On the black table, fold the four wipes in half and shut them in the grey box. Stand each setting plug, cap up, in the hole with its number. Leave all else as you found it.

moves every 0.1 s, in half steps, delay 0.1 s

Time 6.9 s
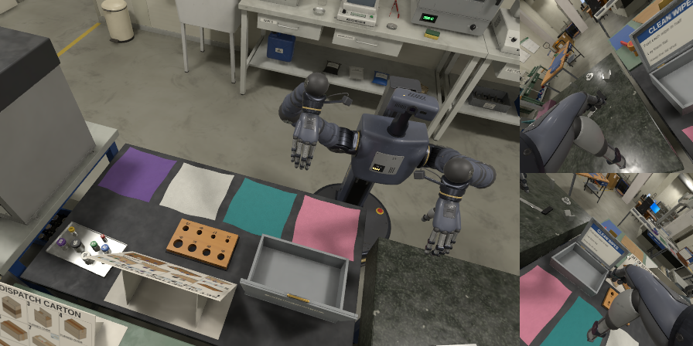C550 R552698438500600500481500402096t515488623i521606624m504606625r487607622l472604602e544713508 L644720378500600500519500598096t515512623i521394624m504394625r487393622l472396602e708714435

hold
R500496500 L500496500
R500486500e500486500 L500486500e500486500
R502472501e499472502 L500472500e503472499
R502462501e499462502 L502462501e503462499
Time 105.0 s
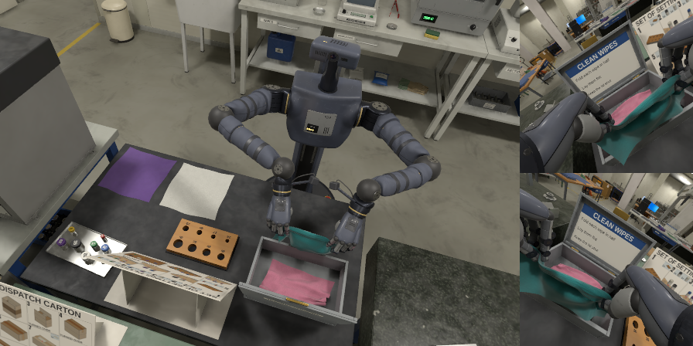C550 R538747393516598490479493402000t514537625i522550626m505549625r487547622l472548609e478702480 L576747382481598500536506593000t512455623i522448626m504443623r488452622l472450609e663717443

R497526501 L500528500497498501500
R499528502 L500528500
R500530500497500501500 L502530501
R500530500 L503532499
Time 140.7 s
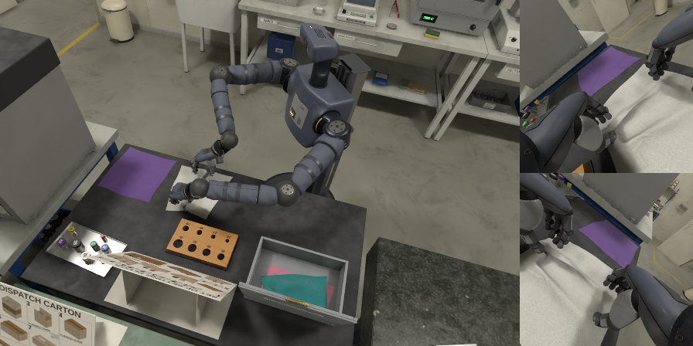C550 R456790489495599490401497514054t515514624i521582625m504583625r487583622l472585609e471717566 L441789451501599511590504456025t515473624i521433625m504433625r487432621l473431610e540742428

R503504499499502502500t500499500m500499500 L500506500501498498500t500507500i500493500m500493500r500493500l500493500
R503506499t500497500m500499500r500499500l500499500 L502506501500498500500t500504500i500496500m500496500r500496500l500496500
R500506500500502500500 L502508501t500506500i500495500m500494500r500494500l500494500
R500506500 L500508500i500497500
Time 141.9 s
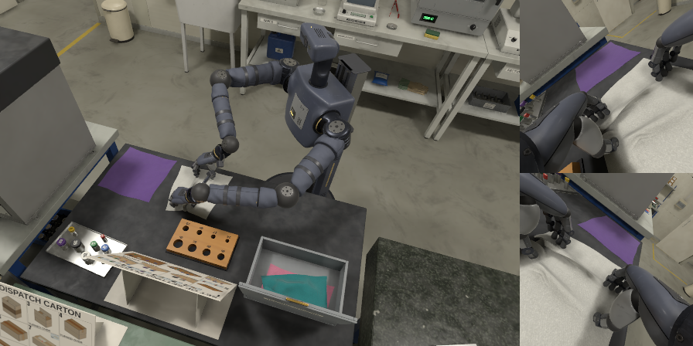C550 R457795488495599489401497516053t515513624i521581625m504581625r487582622l472583609e471721564 L441795451502599512591504458046t515484624i521423625m504423625r487422621l472420610e540746429

hold
Rt500505500i500495500m500495500r500495500l500496500 Lt501495500i500505500m500505500r500505500l500503500
hold
Ri500495500m500495500r500495500l500496500 Li500505500m500505500
Ri500495500m500495500r500495500l500496500 Lt500495500i500505500m500505500r500505500l500503500
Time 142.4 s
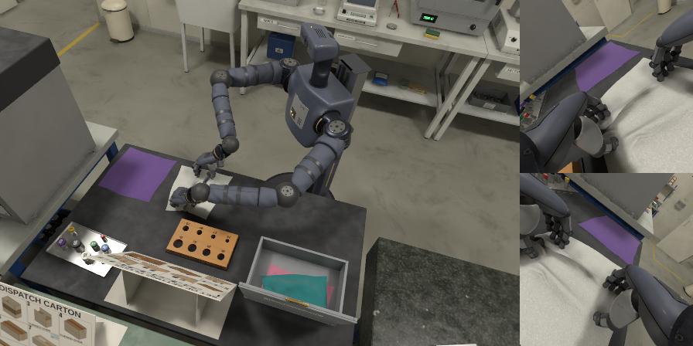C550 R457795488495599489401497516049t515514624i521577625m504579625r487578622l472580609e471721564 L441795451502599512591503458040t515482624i521427625m504427625r487426621l472423610e540746429

Rt500505500i500495500m500495500r500495500l500496500 Li500505500m500505500
Ri500495500m500494500r500495500l500496500 Lt500495500i500505500m500505500r500504500l500503500
Rt500501500i500495500r500495500l500496500 Lt500494500i500505500m500505500r500504500l500504500
Ri500494500m500494500r500495500l500496500 Lt501499500i500505500m500505500r500504500
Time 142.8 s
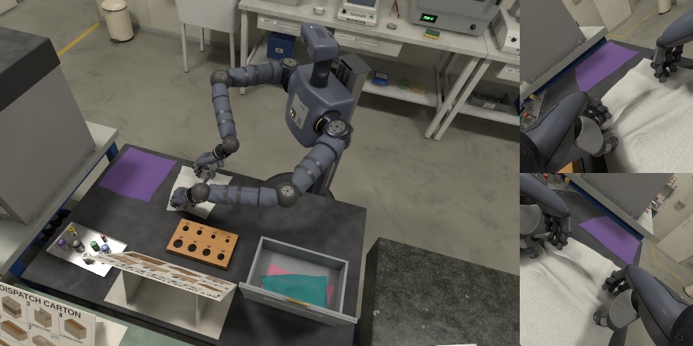C550 R457795488494599489401496516044t515515624i521572626m504576626r487572622l472575609e471721564 L441795451502599512591503458034t514482625i521433625m504433625r487431621l472426610e540745429

Ri500494500m500499500r500494500l500495500 Li500505500m500505500r500504500l500504500
Rt500501500i500494500r500494500l500495500 Li500505500m500505500r500504500l500505500
Ri500493500r500494500l501495500 Li500505500m500505500r500504500l500505500
Ri500494500r500494500l501494500 Li500506500m500505500r500504500l500506500
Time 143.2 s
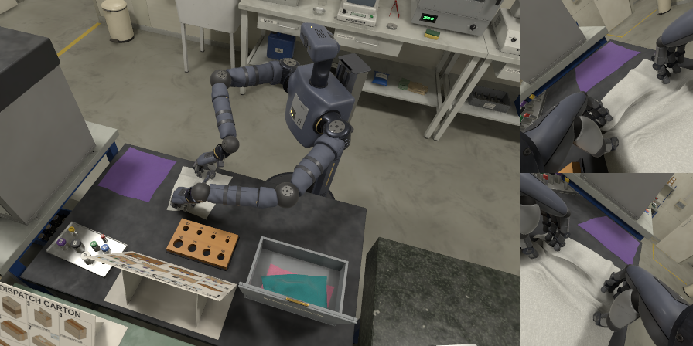C550 R457795488494599489401496516041t515514624i521565626m504575626r487564622l472569610e471721564 L441795451502599512591503458029t515483625i521439626m504439626r487436621l472432610e540745429

Ri500493500r500494500l500494500 Li500506500m500505500r500505500l500506500
Ri500493499r500494500l500494500 Li500506500m500505500r500505500l500506500
Ri500492499r500494500l500494500 Li500506500m500506500r500505500l500507500
Ri500492499r500494500l500494500 Li500507499m500506500r500505500l500507499
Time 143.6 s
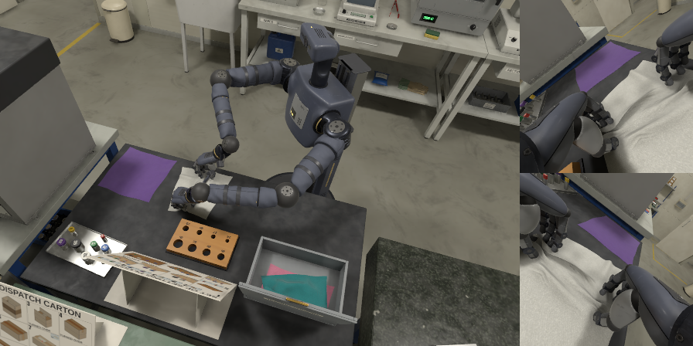C550 R457795488494599489401496516038t515514624i521558626m504575626r487557622l472561610e471721564 L441795451502599512591503458023t515483625i521446626m504445626r487442621l472439610e540745429

Ri500493499r500494500l500494500 Li500507498m500506499r500505500l501507499
Ri500494500r500494500l500494500 Lm500507499r501505500l501506500
Ri500495499r500494499l500494500 Lt501485498i499505498m500504498r501507500l500506500
Rl500494500 Lt502468491i498512494m500507495
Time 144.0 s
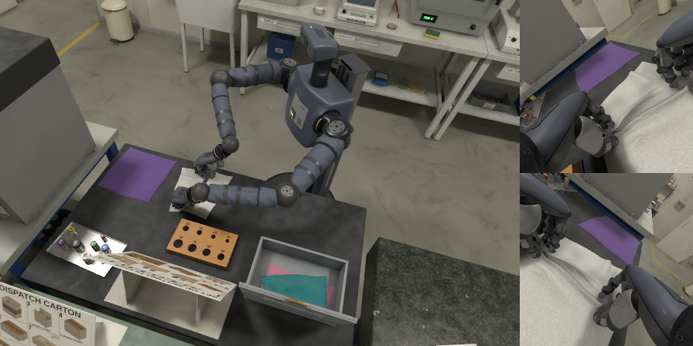C550 R457795488495599489401496516033t515514624i521550625m504575626r487550622l472554610e471721564 L441795452501599512590504458015t515481625i521453624m504450626r487448622l473447609e540746429

Rt501516498i499496498m500496499r501508499l501506499 Lt504456482i497520489m501511493r500504500
Rt502534492i498488495m500491498 Lt504459480i497521488m501513494
Rt504548483i498481490m500486496r500507500l500506500
Rt504539482i498481489m500484496r500500501l500499500 Lt504460479m502512494
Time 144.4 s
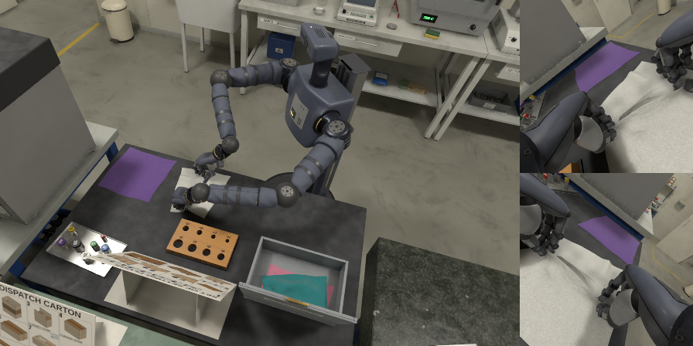C550 R456796488494599489401496516011t516531622i520545624m504571624r488555621l473557609e471721564 L441795452501599512591504458000t517468623i521454624m504454624r488453622l472451609e540746429

Rt505535482i498478487m500487497r500495501l500495500 Lt504459479i497523487
Rt505534482m500492499r500494500l500494500 Lt504459478
Rt506534482m500495499r501493497l500495500 Lt504458478
Rm500496499r501492496l500496500
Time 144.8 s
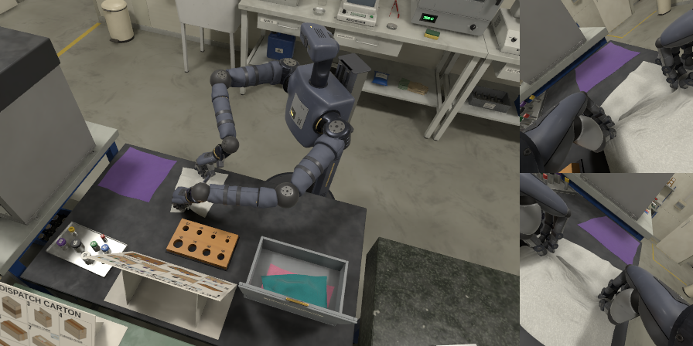C550 R456796488494599489401496516000t515538621i521548625m504555621r487553622l472552609e471721564 L441795452502599512591504458000t517468623i521454624m504454624r488453622l472451609e540746429

Rt506534482m500497500
R500504500t506533481m500497500r500498500
Rt506533481 Lt504458477
Rt506533481m500496499
Ri496473485r500499500
Rt506534480
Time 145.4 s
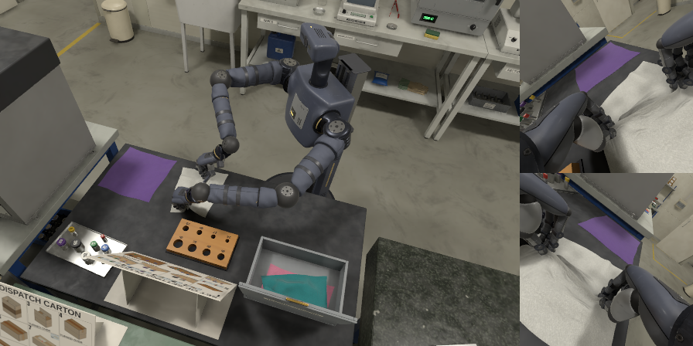C550 R457796488494599489401496516000t515541621i522550625m504552622r488546620l472549609e471721564 L441795452501599512591504458000t517468623i521453624m504454625r488453622l472451609e540746429

R498502499r500498499 L499504497
R498498499 L501500498
R497494501 L501496498
R499488502 L501490498
R500484500m501496498 L500486500
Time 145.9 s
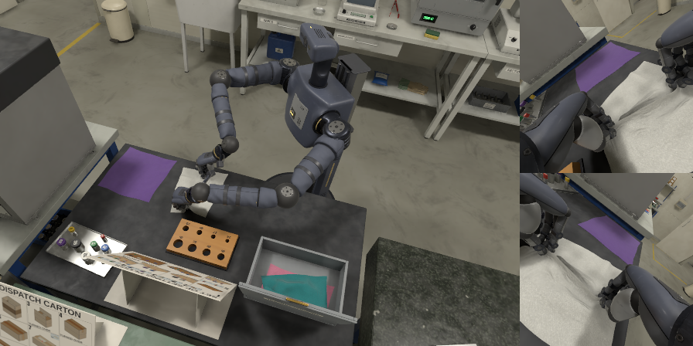C550 R457795488495599489401497516000t515541621i522550626m504552622r488545619l472549609e471721564 L441795451502599512591504458000t517468623i521453624m504454625r488453622l472451609e540745429

R500484500 L500484500
R500486500 L500486500
R500488500 L500486500e500486496
R500486500 L500486500
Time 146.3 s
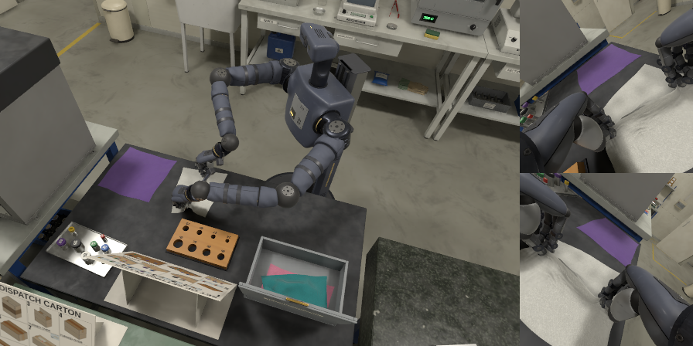C550 R456792488495599489401497516000t515542621i522550626m505552622r488545619l472549609e471719565 L441792451502599512591504458000t517468623i521453624m504454624r488453622l472451609e540744428

R501486503 L500486500
R501486503 L502488501
R500486500 L502486501
R500486500 L500486500
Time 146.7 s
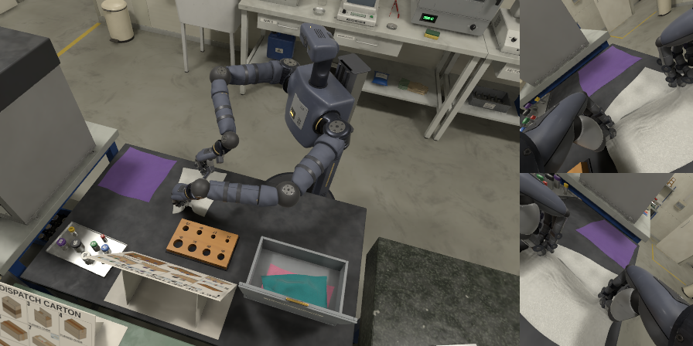C550 R456789489495599489401496516000t515542621i522550626m505552622r488545619l472549609e471717566 L441789451502599512591504458000t517468623i521453624m504454624r488453622l472451609e540742427

R500486500 L500486500
R500486500 L500486500
R500486500 L501486498
R500486500 L503488499
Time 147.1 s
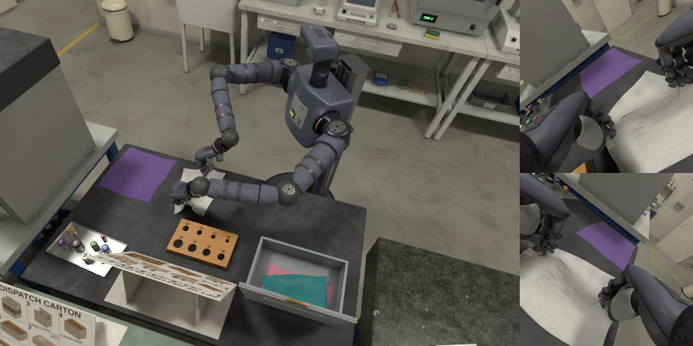C550 R456786489495599489401497516000t515542621i522550626m505552622r488545619l472549609e471716566 L441786451502599512591504458000t517468623i521453624m504454624r488453622l472451609e540741427

R500488500 L502488501
R499490502 L500490500
R499494502 L500494500
L500496500
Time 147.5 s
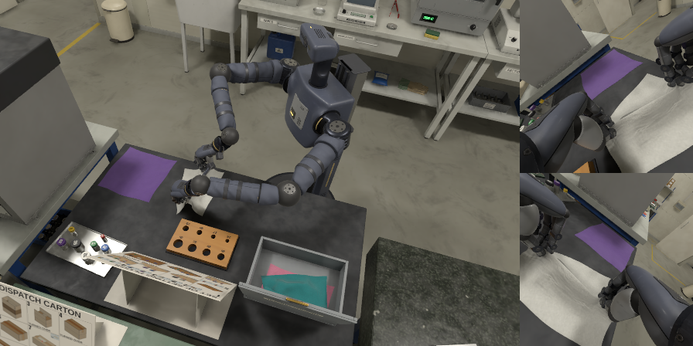C550 R456783489495599489401496516000t515542621i522550626m505552622r488545619l472549609e471714566 L442783451502599512591504458000t517468623i521453624m504454624r488453622l472451609e540740427

R500498500
hold
R502500501
hold
R500496500 L500496500
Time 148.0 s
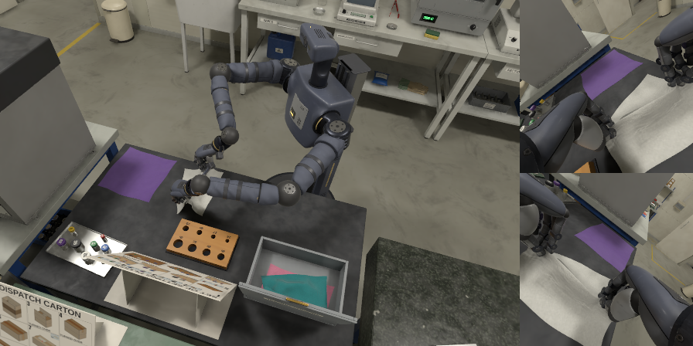C550 R456783489495599489401497516000t515542621i522550626m505552622r488545619l472549609e471714567 L442783451502599512591504458000t517468623i521453624m504454624r488453622l472451609e540739427

R500490500 L500490500
R500484500 L500484500
R500478500 L500478500
R500472500 L500472500
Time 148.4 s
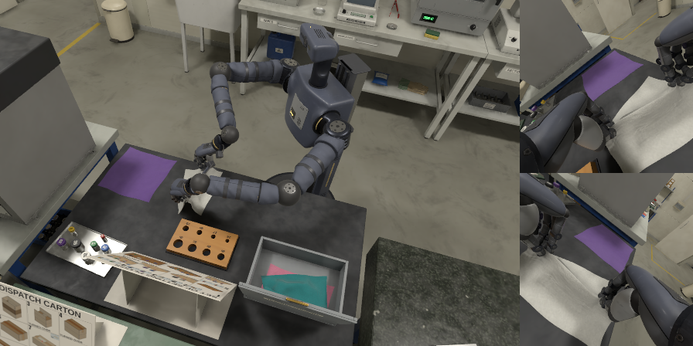C550 R456781488495599489401497516000t515542621i522550626m505552622r488545619l472549609e471713567 L442781451502599512591504458000t517468623i521453624m504454624r488453622l472451609e540739427

R502470501 L500470500
R502468501 L502468501
R500466500 L502466501
R500464500 L500466500
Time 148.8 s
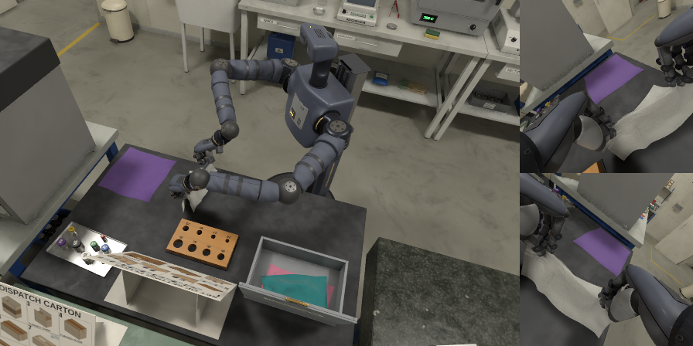C550 R456774488495599489401496516000t515542621i522550626m505552622r488545619l472549609e471710568 L442774451502599512591504458000t517468623i521453625m504454624r488453622l472451609e540736426

R500466500 L500466500
R499464502 L502464501501498498500e498478499
R497462505497498501500 L504462500503494499500e506478494
R493462508497496501500 L509462501503490499500e511478490
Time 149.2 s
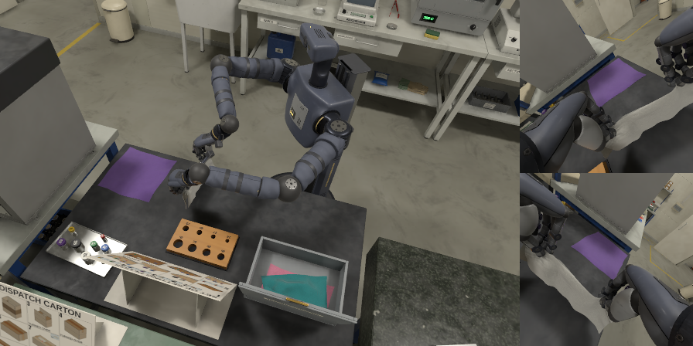C550 R456766489495599489401497516000t515542621i522550626m505552622r488545619l472549609e472705569 L442766451502599513591503459000t517468623i521453625m504454624r488453622l472451609e540732426

R489462510497494501500 L512462503503486499500
R487464511497492501500 L513464505503484499500
R486468513496492500500 L514466504503482499500
R487474514497492501500 L515474506503482499500
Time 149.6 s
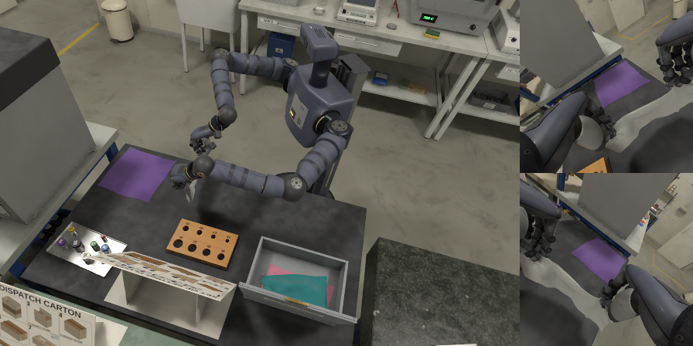C550 R454758491495599486401496511000t515542621i522550626m505552622r488545619l472549609e472702574 L444758452501599515595504469000t517468623i521453625m504454625r488453622l472451609e543728424

R489480515500490500500 L515480506503484499500
R490482513500490500500 L514484508501484498500
R489484515500490500500 L513484510500484500500
R491486516500488500500 L514486515500484500500
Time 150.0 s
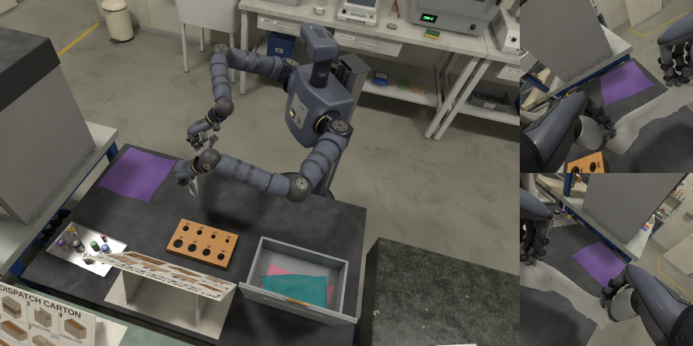C550 R451754494496599485400496504000t514542621i522550626m505552622r488545619l472549609e471700580 L447754453499599517598504482000t517467623i521453625m504454625r488453622l472451609e546725421

R493486517498488499500 L516486516500484500500
R493486519500486500500 L515486518500484500500
R492488521500484500500 L516488521499484497500
R492490521500484500500 L516490523499484497500
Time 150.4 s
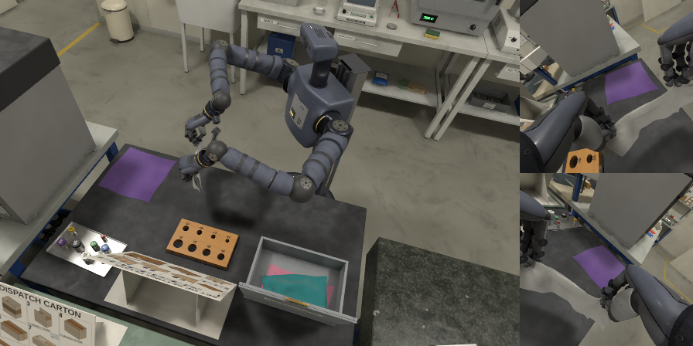C550 R450750497498599485400497493000t514542621i522550626m505552622r488545619l472549609e470699587 L451751457497599516600504494000t517467623i521453625m504454625r488453622l472451609e549723419

R493490524499484502500 L515490525500484500500
R495492525500484500500 L517490526500484500500
R493492524500482500500 L519492527500484500500e505482499
R496494523500482500500 L516494528500486500500
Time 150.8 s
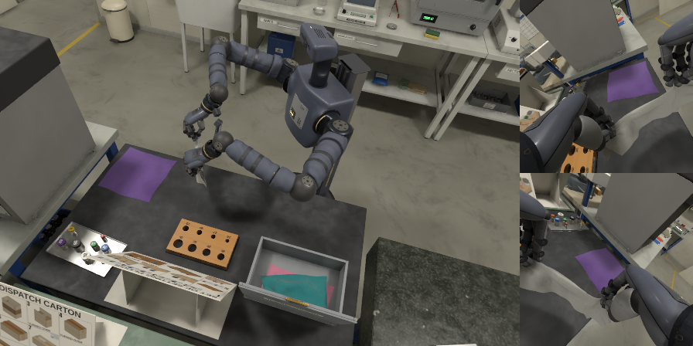C550 R448749502500599484402497481000t514542621i522550626m505553622r488545619l472549609e470699595 L454749463496599516600503507000t517467623i521453625m504454625r488453622l472451609e550720419

R495494525500482500500 L516494528500486500500
R496496523500484500500 L514498527500486500500
R497498521500486500500 L514498524500488500500
R497498517500488500500 L511498520500490500500
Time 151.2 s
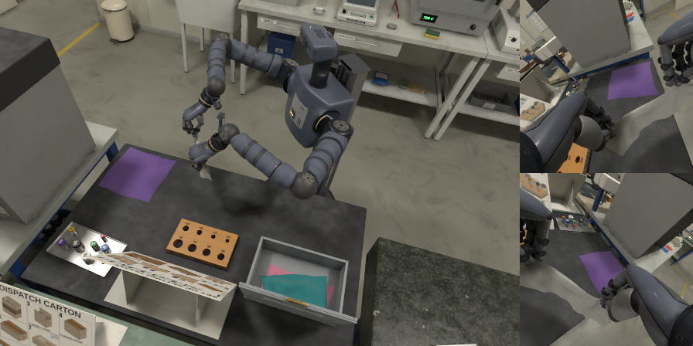C550 R447748508502599484405496468000t514542621i522550626m505553622r488545619l472549609e470701604 L457748469493599515598504518000t517467623i521453625m504454625r488453622l472451609e550718419

R497500512498490499500 L509498517500492500500
R499500509500494500500 L505500512
L501500505
R500500500
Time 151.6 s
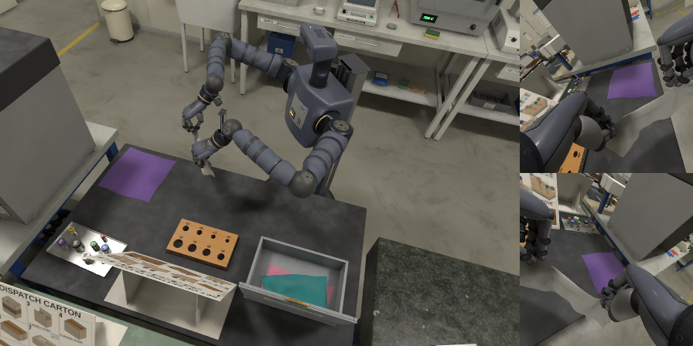C550 R447747510503599484407496462000t514542621i522550626m505553622r488545619l472549609e470702608 L459748472493599515597504522000t517467623i521453625m504454625r488453622l472451609e549717420

hold
hold
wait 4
B500500502
B500500508
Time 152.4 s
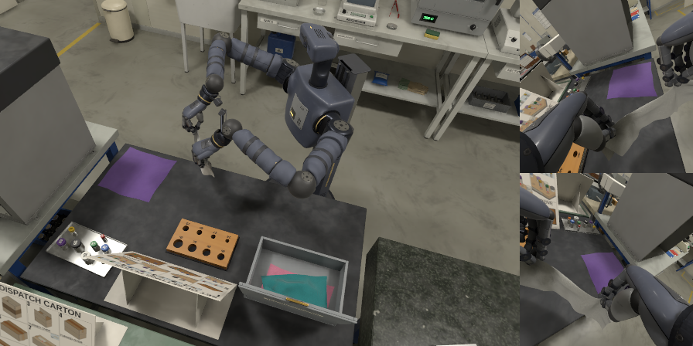C550 R447748510503599484407496462000t514542621i522550626m505553622r488545619l472549609e470702608 L459748472493599515597504522000t517467623i521453625m504454625r488453622l472451609e549717420

B500500518
L501500498500498500500 B500500529
R502500497500498500500 L503500495 B500500539
B500500547
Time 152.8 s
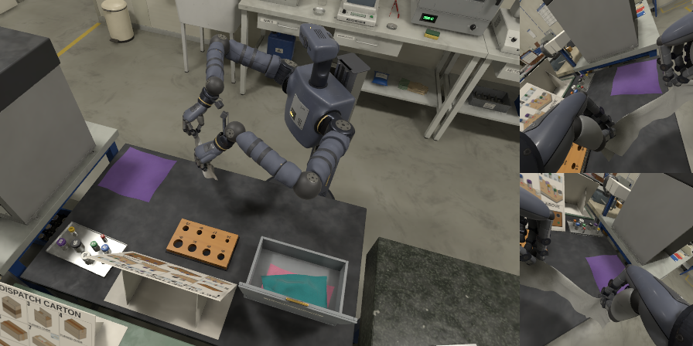C550 R449748503503599484409496458000t514542621i522550626m505553622r488545619l472549609e467702603 L463748466492599514596504527000t517467623i521453625m504454625r488453622l472451609e555717418

R501498498 B500500554
R501498498 B500500561
L503500499 B500500567
B500500572
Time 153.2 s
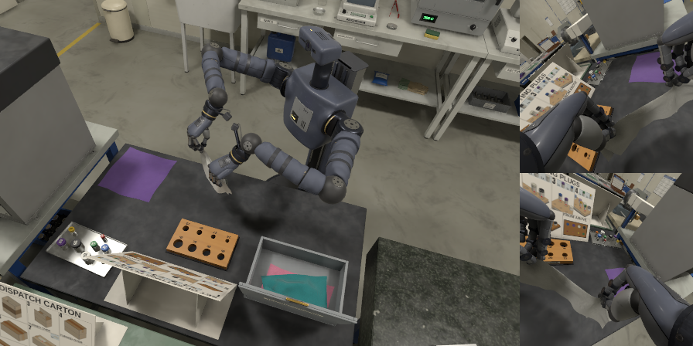C550 R458748481506599485418497443000t513543621i522550626m505553622r488545619l472549609e460702583 L478748447490599513590504543000t517467623i521453625m504454625r488453622l472451609e577717415

B500500576
B500500579
R502500501 B500500579
B500500579
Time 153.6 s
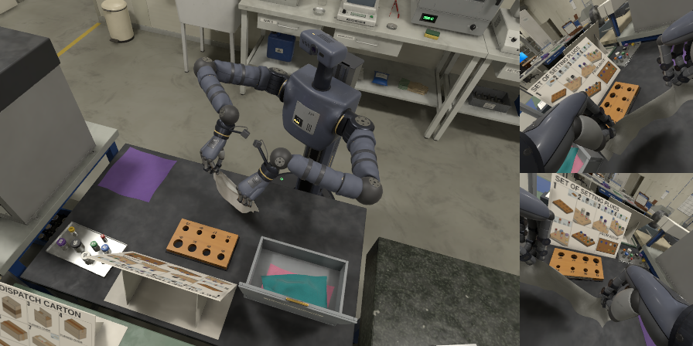C550 R477748454509599487433497426000t513543621i522550625m505554622r488545619l472549609e456702553 L505748424487599510578504562000t517467623i521453625m504454625r488453622l472451609e608717417

B500500578
B500500575
Rt508531481 B500500570
B500500565
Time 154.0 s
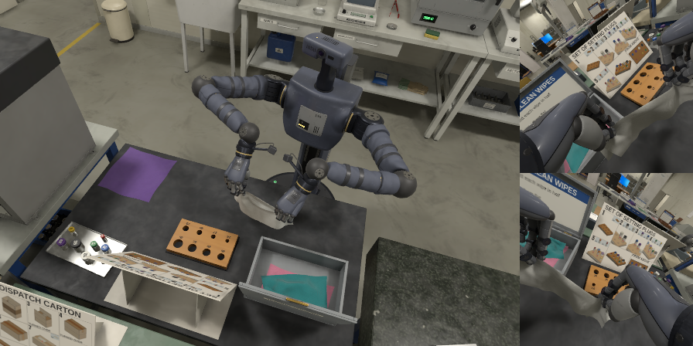C550 R503748431512599490453497412000t512543621i522549625m505554623r488545619l472549609e459702522 L537748409485599507561504579000t517467623i521452625m504454625r488453622l472451609e639717426

B500500559
B500500552
B500500543
R497500501 L497498501 B500500534
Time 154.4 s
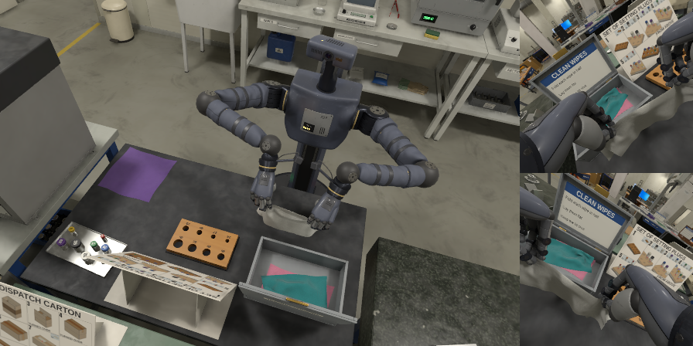C550 R526748418514599492469497405000t512543620i522549625m505555623r488545619l472549609e466702499 L563748402484599504546504589000t517467623i521452625m504454625r488453622l472451609e661717438

B500500525
B500500515
R496500502 L497500501
hold
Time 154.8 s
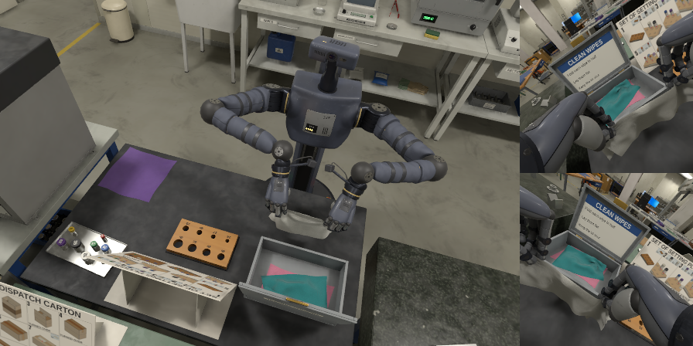C550 R537748413514599493477497403000t512544620i522549625m505555623r488545619l472549609e470702489 L575748401484599503538504592000t517467623i521452625m504454625r488453622l472451609e669717444

R497498501
hold
hold
hold
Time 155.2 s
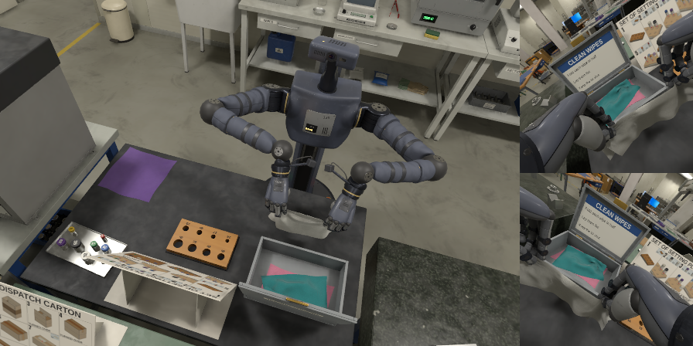C550 R536748413514599493477497403000t512544620i522549625m505555623r488545619l472549609e470702490 L575748401484599503538504592000t517467623i521452625m504454625r488453622l472451609e669717444

hold
hold
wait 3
R501498491 L501498491
R501496482 L501496482
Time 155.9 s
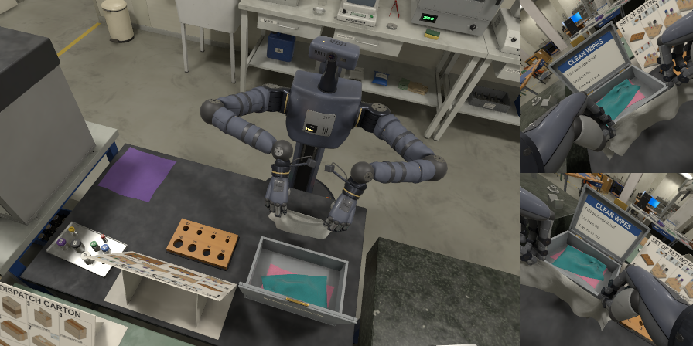C550 R537747413514599493477496403000t512544620i522549625m505555623r488545619l472549609e470702490 L575748401484599503538504592000t517467623i521452625m504454625r488453622l472451609e669717444

R502494473 L502494473499498502500
R501494466497498501500 L503492467497498501500
R502492464 L504492465
R501492466 L503492467
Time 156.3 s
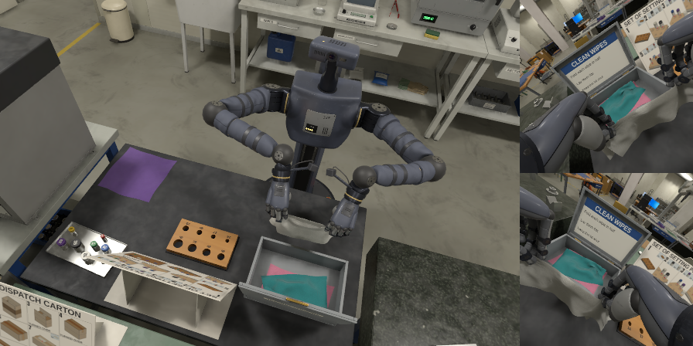C550 R537746407514599492478496403000t512544620i522549625m505555623r488545619l472549609e472703487 L575746394483599502538505593000t517467623i521452625m504454625r488453622l472451609e668717443

R501492466497500501500 L503492467497498501500
R502492464 L503492467
R502492464497500501500 L503492467497498501500
R503494467 L503494467
